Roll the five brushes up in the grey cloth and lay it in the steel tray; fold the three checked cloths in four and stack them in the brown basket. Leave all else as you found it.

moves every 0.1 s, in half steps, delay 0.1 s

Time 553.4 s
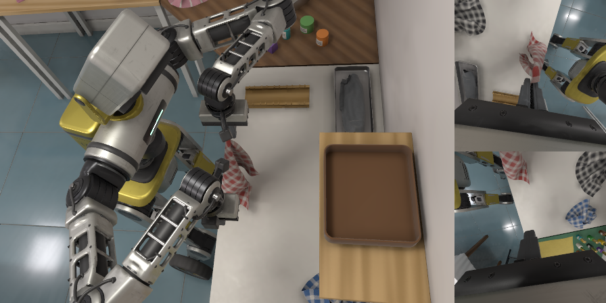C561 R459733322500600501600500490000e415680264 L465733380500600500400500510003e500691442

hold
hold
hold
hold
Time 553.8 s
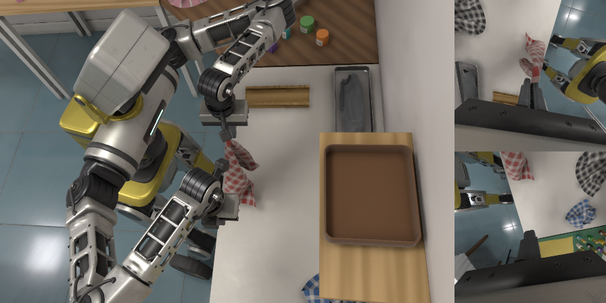C561 R459733322500600501600500490000e415680264 L465733380500600500400500510003e500691442

hold
hold
hold
hold
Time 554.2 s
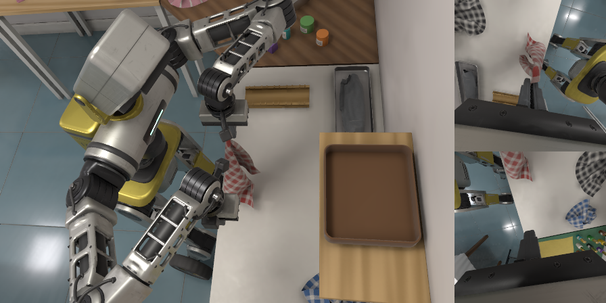C561 R459733322500600501600500490000e415680264 L465733380500600500400500510003e500691442

hold
hold
hold
hold
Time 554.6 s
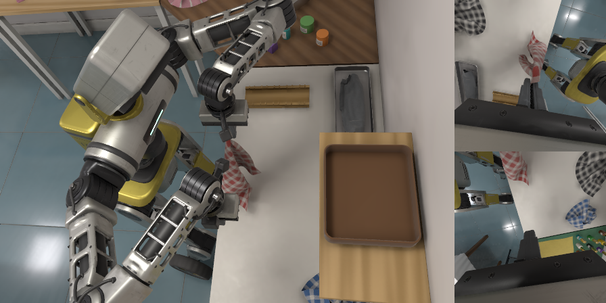C561 R459733322500600501600500490000e415680264 L465733380500600500400500510003e500691442

hold
hold
hold
hold
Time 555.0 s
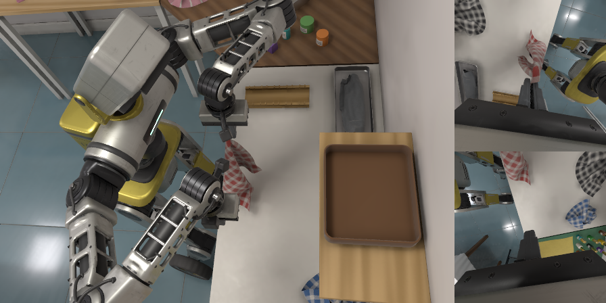C561 R459733322500600501600500490000e415680264 L465733380500600500400500510003e500691442

hold
hold
hold
hold
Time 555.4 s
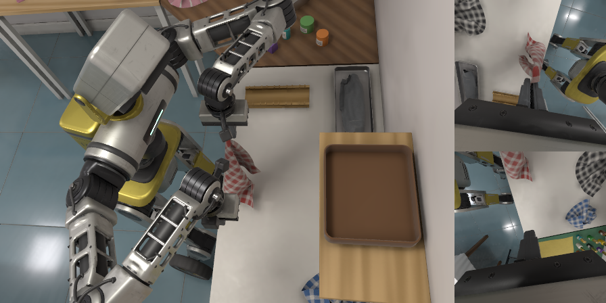C561 R459733322500600501600500490000e415680264 L465733380500600500400500510003e500691442

hold
hold
hold
hold
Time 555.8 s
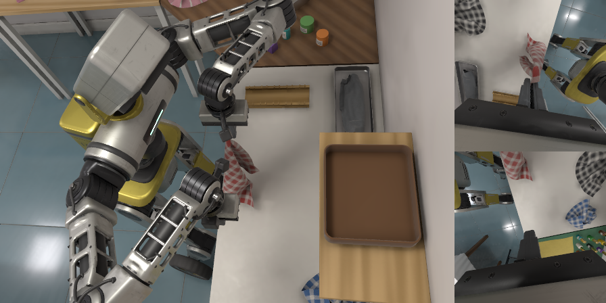C561 R459733322500600501600500490000e415680264 L465733380500600500400500510003e500691442

hold
hold
hold
hold
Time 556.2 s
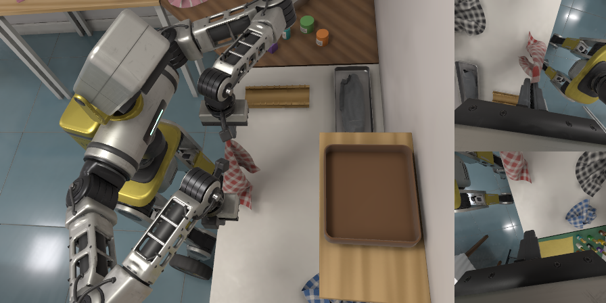C561 R459733322500600501600500490000e415680264 L465733380500600500400500510003e500691442

hold
hold
hold
hold
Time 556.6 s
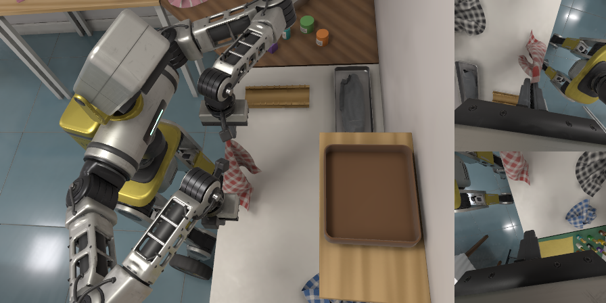C561 R459733322500600501600500490000e415680264 L465733380500600500400500510003e500691442

hold
hold
hold
hold
hold
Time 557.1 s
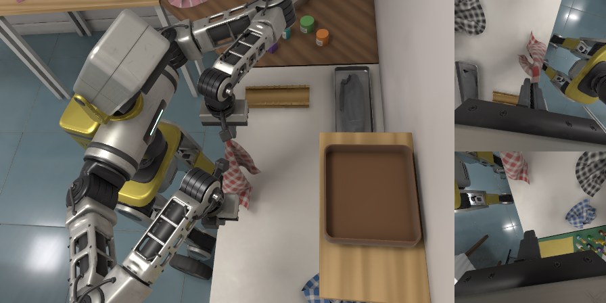C561 R459733322500600501600500490000e415680264 L465733380500600500400500510003e500691442

hold
hold
hold
hold
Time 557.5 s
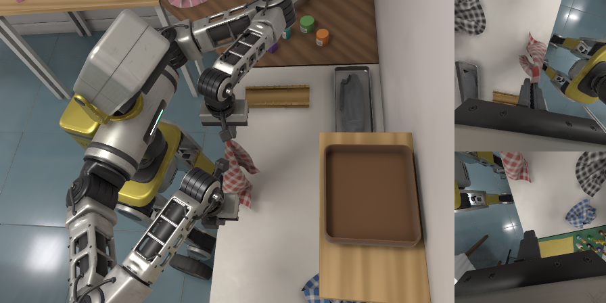C561 R459733322500600501600500490000e415680264 L465733380500600500400500510003e500691442

hold
hold
hold
hold
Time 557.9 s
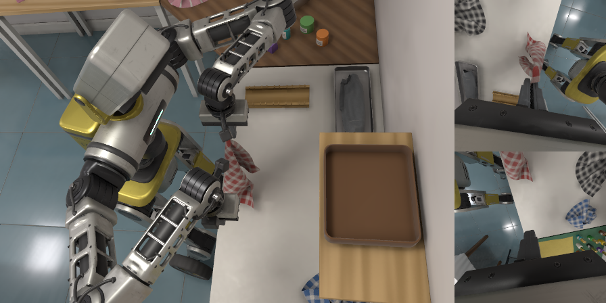C561 R459733322500600501600500490000e415680264 L465733380500600500400500510003e500691442

R501502502 L500500500500502500500
L500500500500504500500
R504504503503500501500 L502500499500508500500
R505506504504500500500 L502498499500510500500
R504510507506498499500 L503498501500512500500
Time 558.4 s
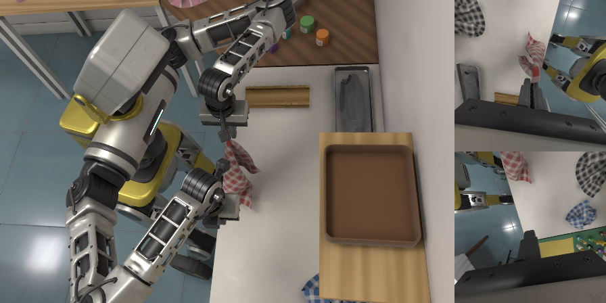C561 R460734322500600502600501490000e415680264 L465733380500600500401500514003e500691442

R504510507508498498510 L501500502502516499500
R506512508509500500507 L503500501501520497500
R507514510509500500500 L503498501499522498500
R508518511511498499500 L503498501499526498500e498490505
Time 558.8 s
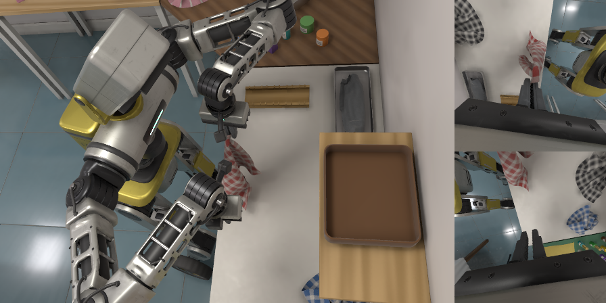C561 R461736324500600508600501491004e415683264 L465732380501600500404501527003e500692441

R509518513513498500505 L504498500502528499500e497480506
R509520513513498500500 L504498500502530499500
R510522515513498500500 L504498500499532498500
R511520517515498499500 L505498502499534498500
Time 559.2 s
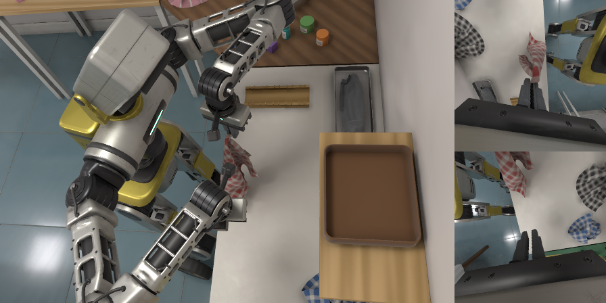C561 R463740327500599517600501493008e416686263 L466732380502600500412502547003e499690442

R510520515515498499504 L504498503501534497500
R510520515515498499500 L503498501501534497500e500498500
R510522515515498499500 L504498498501534497500e498490501
R510522515515498499500 L504498500501532497500
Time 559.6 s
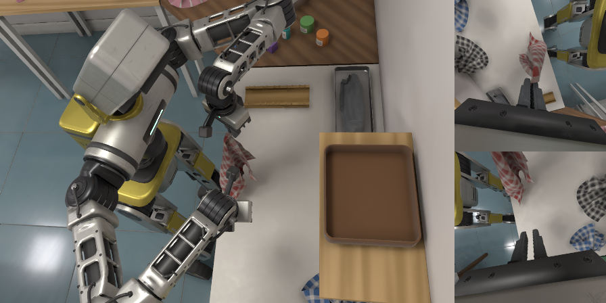C561 R465745330500596528600501495012e416690262 L467731380503600500427503568003e500691442

R510522515515498499504 L504498500499532498500
R510520515513500500500 L504498500499534498500
R510520515513498500500 L505498502502534499500e499500503
R510520515516498501500 L504498500502534499500e497488508
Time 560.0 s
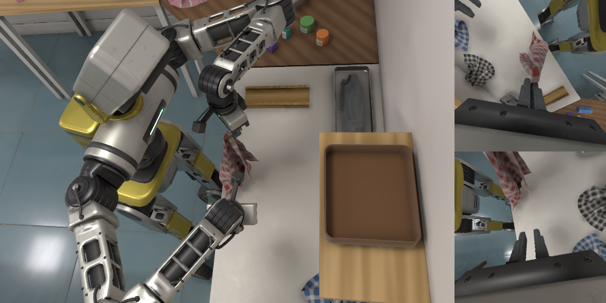C561 R467750334500592538600501496016e416695261 L468731380505600499447504585003e500691443

R510520515516498501504 L504498500499534498500e494482510
R510520515515498499500 L503498501499532498500
R510520515515498499500 L504498503501532497500
R510520515515498499500 L504498500501534497500
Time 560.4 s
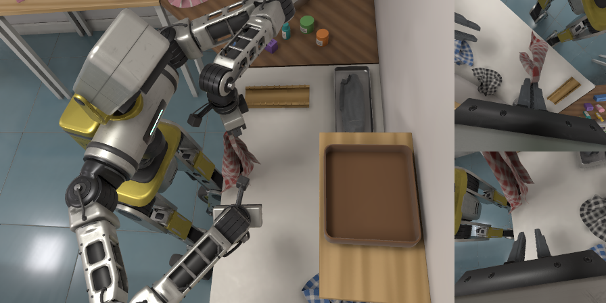C561 R469754337499587549600502498020e417700261 L469731380505600498469504595003e499689444

R510520515513498500504 L504498500501534497500
R510520515513498500500 L504498500501534497500
R510520515515500499500e503518501 L504498500500534500500
R510520515515500499500e503514501 L504498500500532500500
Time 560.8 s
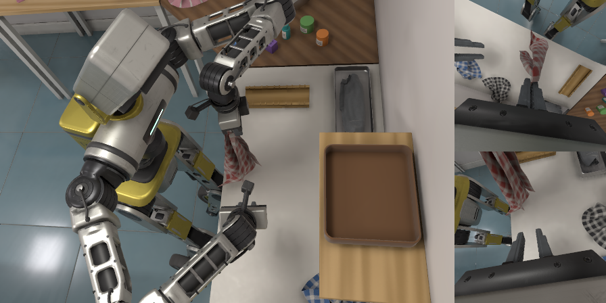C561 R472759340499581558600502500024e418704261 L470730380507600497495504600003e499690444

R510520515515498499505 L503498501501532497500e500500504
R510520515513498500500 L503498501501534497500e496484509
R509520513513498500500 L504498500499534498500e493482513
R509518513515498499500 L504496500499534498500
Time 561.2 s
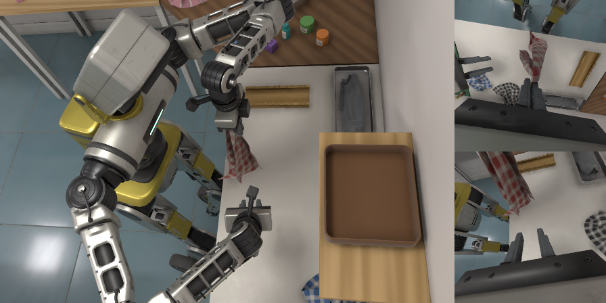C561 R474763344498574567600501501029e420709262 L471730380507600495521503598003e499690446

R510518515515498499504 L503498501501532497500
R509518513513498500500 L504498500501530497500
R509518513513498500500 L504498500500530500500
R508516511513500500500 L503498501500526500500
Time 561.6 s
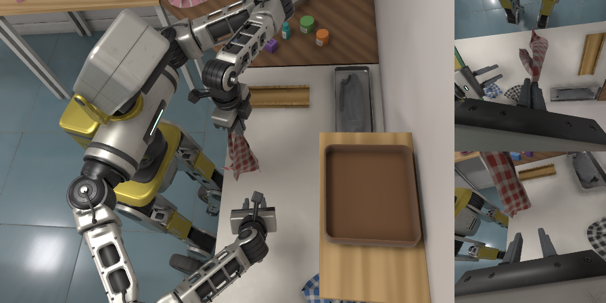C561 R476767347497567575600501503033e421714263 L472729380507600494544503590003e499690447

R507514510511500499503 L503500501501524497500
R506512508509498500500 L502500499501520497500
R504510507507498501500 L500498500500518500500
R503506505504500500500 L500498500500514500500
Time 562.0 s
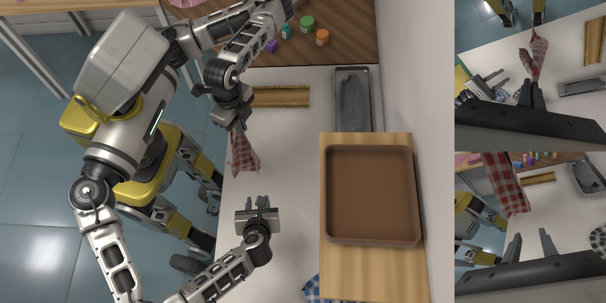C561 R478770349497560580600501504036e422719265 L472729380507600493558502581003e499692447

R503506505504500500500 L502498499500510500500
R504504503504500500500 L502500499500508500500
R503504501 L501500502500506500500
hold
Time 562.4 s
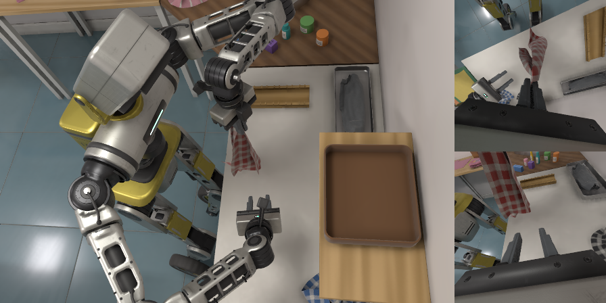C561 R478771350497558582600500504036e422722265 L472729380506600493565502576003e499692448

L500500500
hold
hold
hold
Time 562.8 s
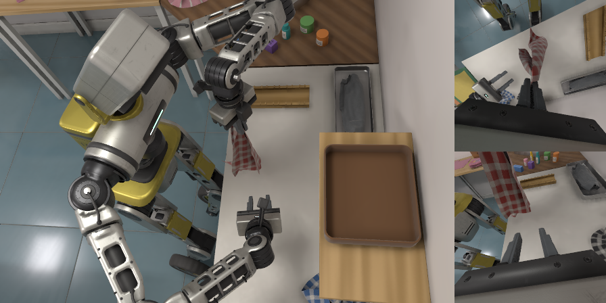C561 R478771350497558582600500504036e422722265 L472729381506600492565502576003e499692448

hold
hold
hold
R499500507504500500500
R499502514506502499497
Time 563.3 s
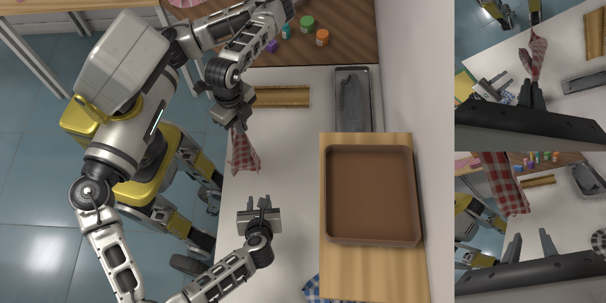C561 R478771350497557582600500504036e422722265 L472729381506600492565502576003e499692448

R499502523511506499500
R499502532515508499496
R496506540518508500500
R496506548521508500500e499530512
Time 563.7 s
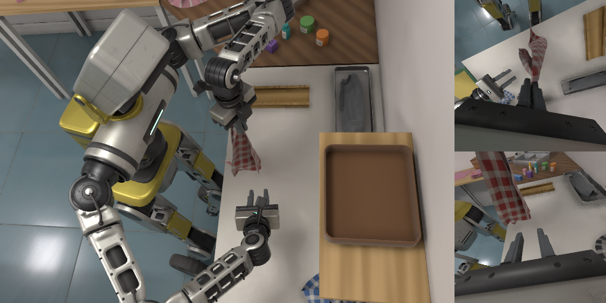C561 R478772356501550587600499500029e421726266 L472729381506600492565502576003e499692448

R498506548518508500500
R498510544513506500500
R500510538509504500500
R502510533504502500500
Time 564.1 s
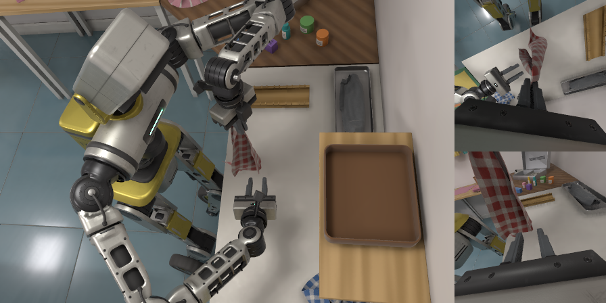C561 R477774366505539592600500495029e422732269 L472729381506600493565502576003e499692448

R501512531
R502512529
R501510524
R501508520
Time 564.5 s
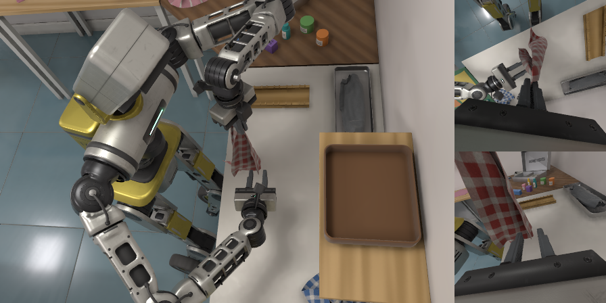C561 R478776373505538592600500494029e425736273 L472729381506600493565502576003e499692448

R500506513
R502504508
hold
hold
